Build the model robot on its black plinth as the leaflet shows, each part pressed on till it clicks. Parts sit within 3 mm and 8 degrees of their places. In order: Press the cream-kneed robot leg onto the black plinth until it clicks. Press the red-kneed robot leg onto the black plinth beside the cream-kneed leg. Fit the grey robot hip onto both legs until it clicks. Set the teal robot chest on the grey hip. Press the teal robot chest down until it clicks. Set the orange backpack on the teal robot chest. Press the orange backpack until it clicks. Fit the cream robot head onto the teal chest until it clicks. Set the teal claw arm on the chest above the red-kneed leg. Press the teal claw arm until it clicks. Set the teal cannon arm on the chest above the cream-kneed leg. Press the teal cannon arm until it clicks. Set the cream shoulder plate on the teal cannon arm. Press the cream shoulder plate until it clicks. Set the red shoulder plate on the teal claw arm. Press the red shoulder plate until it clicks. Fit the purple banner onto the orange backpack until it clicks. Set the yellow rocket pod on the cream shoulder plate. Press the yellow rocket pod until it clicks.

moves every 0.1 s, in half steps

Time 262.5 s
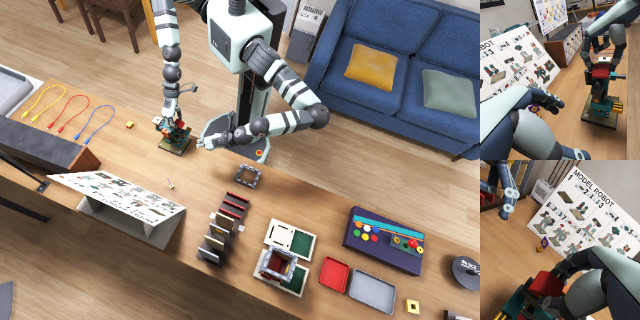C563 R448737411519598491457500409027t512519604i520557606m505558605r491536546e441642489 L482738392477582553591499541064t512499604i520423606m506422605r492466555e582696394

R500514503
hold
hold
hold
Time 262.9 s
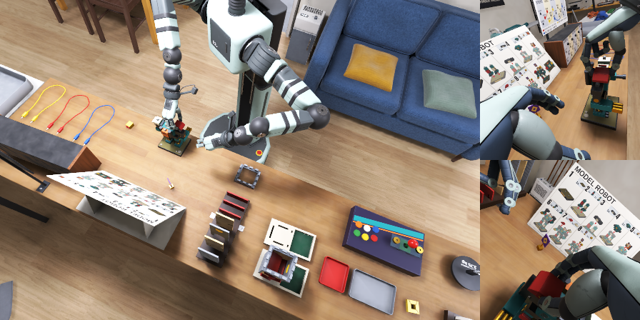C563 R448740411519598491457500410027t512518605i519557606m506558605r491537547e441644488 L482738392477582553591499541064t512499604i520423606m506422605r492466555e582696394

R503500497495500496500
R506502490491500492500
R506506490491500492500
R505508494 L500498503
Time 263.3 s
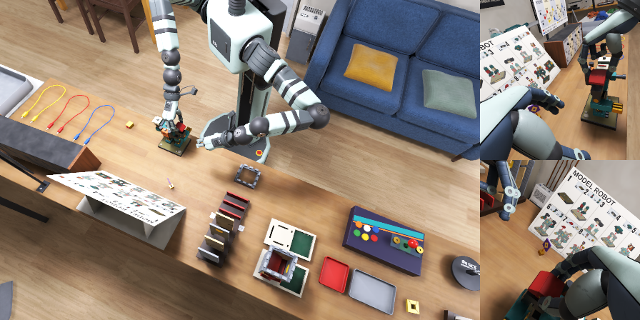C563 R449740409523596487457498410027t512518605i519557606m506558605r491537547e439646487 L482738392477582553591499541064t512499604i520423606m506422605r492466555e581696394

R504508498497500497500
R504506501
hold
hold
